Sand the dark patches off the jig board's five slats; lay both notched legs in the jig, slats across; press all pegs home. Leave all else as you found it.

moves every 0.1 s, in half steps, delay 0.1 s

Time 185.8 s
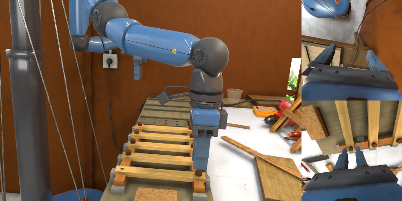C513 R530561383500600500509500600025e473484435 L485551611500600499509501600093e413504578

R507496595
R511498614
R511500619
R511500619
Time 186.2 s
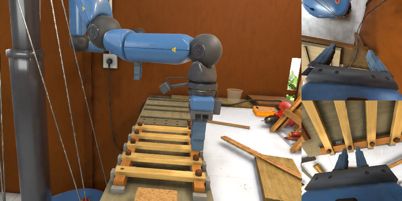C513 R532560405500600500509500600025e467493448 L485551612500600499509501600093e413504578

R511502619
R512502618
R511500616
R511500619
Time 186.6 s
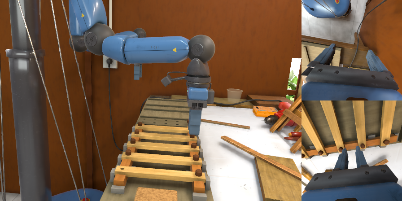C513 R534560432500600499509501600025e461498460 L485551611500600499509501600093e413504578

R511500619
R512500618
R511500616
R509502612
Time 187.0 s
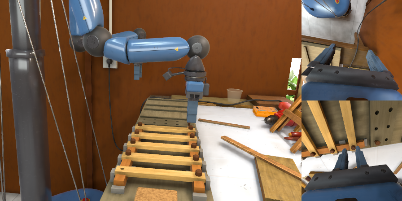C513 R537560458500600499509501600025e458500469 L485551612500600499509501600093e413504578

R509508591
R508514564
R505516534
R501514510
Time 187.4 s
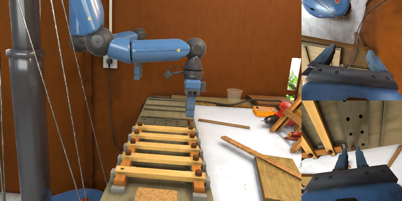C513 R538562476500600499509501600025e458500474 L485551612500600499509501600093e413504578

hold
hold
hold
R500500500
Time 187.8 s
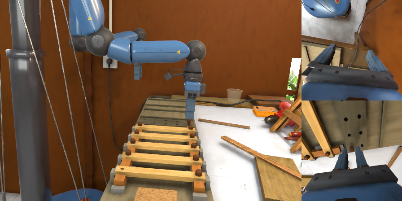C513 R538563476500600500509500600025e458500474 L485551611500600499509501600093e413504578

hold
R500508500
R501516499
R501516499
R500512500
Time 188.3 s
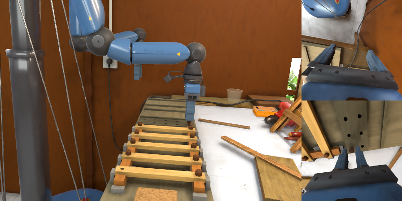C513 R538566476500600500509500600025e459500474 L485551612500600499509501600093e413504578

R500506500
hold
hold
R500500500500500500475
hold
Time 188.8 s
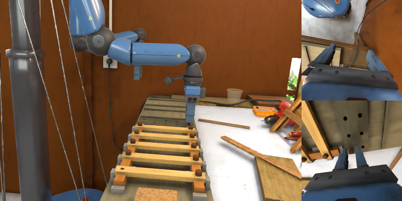C513 R538567476500600500509500600025e459500474 L485551612500600499509501600093e413504578

R500502500
hold
hold
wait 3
R500472500
